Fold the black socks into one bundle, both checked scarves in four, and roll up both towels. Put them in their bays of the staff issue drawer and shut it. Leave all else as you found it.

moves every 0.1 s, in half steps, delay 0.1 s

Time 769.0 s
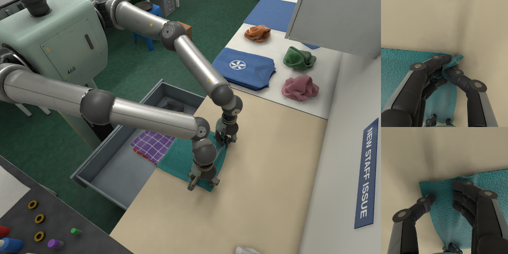C553 R509696330501600503412500547031t500475645i523522646m500524646r477522646e435601344 L532696374497600498588502452003t500510645i523503645m500490648r477500644e480598425

R494498501t500512496i500494499m500494499
Rt500506499
Rt500499501i500499501m500500501r500500501
R494500501499500498500t500496502
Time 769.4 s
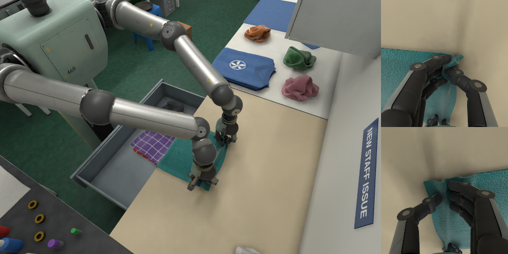C553 R509696330501600503412499547012t500488641i523516645m500517645r477516645e435601344 L532696374497600498588502452002t500510645i523503645m500490648r477500644e480598425

R494502501t500496502i500501501
R494504501499500498500t500496502m500501501
R494506501499500498500r500501501
R494506501499500498500t500497501
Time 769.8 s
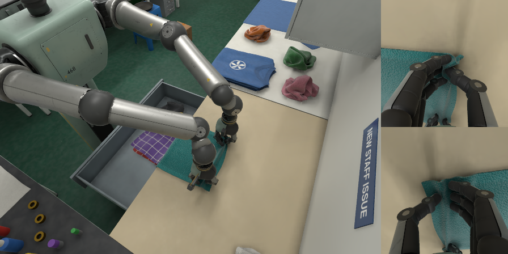C553 R509696331502600502412501547015t500485643i523516645m500518645r477516645e434601343 L532696374497600498588502452002t500510645i523503645m500490648r477500644e480598425

hold
hold
Rt500498501i500502501
Rt500503499i500499500m500499500r500499500
Rt500511496i500495499m500494499r500494499
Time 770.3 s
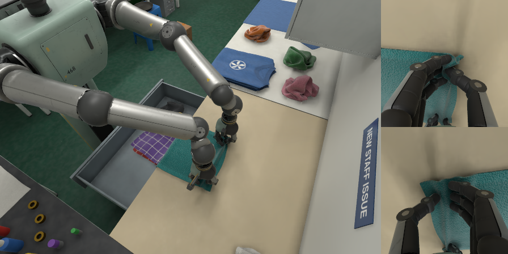C553 R509696331502600502412501547017t500483644i523516645m500518646r477516646e434600342 L532696374497600498588501452002t500510645i523503645m500490648r477500644e480599425

Rt500519491i500490497m500490497r500490496
Rt500519491i500490497m500490497r500490496
Ri500491497m500491497r500492497
Ri500495499r500495499
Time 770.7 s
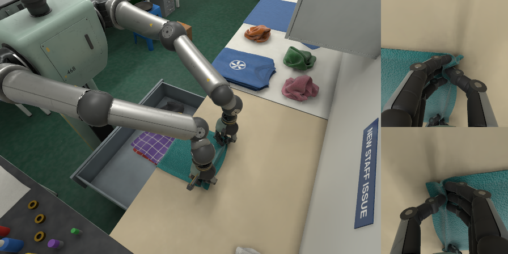C553 R509697331502600502412501547001t500494639i523508643m500513644r477508643e434600342 L532696374497600498588502452002t500510645i523503645m500490648r477501644e480599425

R496502500t500511495i500496499m500490497r500495499
hold
Ri500497499
Rt500511495i500496499m500489497r500496499
